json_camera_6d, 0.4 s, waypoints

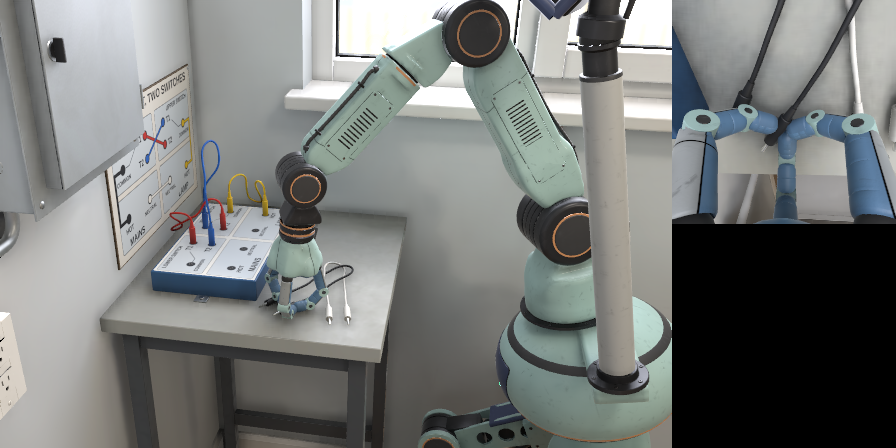R -79 154 1234, -9 89 44, 70 37 -61, 7, tips 0 -15 131, 7 8 129, -6 7 130. Base. Camera 1465, 1 -90 -43
{"arm": {"position": [-0.079, 0.154, 1.234], "rotation": [0.704, -0.256, 0.663, 0.705, 0.367, -0.607], "gripper": 0.007, "thumb": [0.000, -0.015, 0.131], "index": [0.007, 0.008, 0.129], "middle": [-0.006, 0.007, 0.130]}, "base": [0.000, 0.000, 0.000]}

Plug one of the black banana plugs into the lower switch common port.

{"arm": {"position": [-0.076, 0.158, 1.231], "rotation": [0.699, -0.243, 0.672, 0.713, 0.304, -0.632], "gripper": 0.014, "thumb": [0.000, -0.017, 0.132], "index": [0.015, 0.009, 0.132], "middle": [-0.014, 0.009, 0.132]}, "base": [0.000, 0.000, 0.000]}
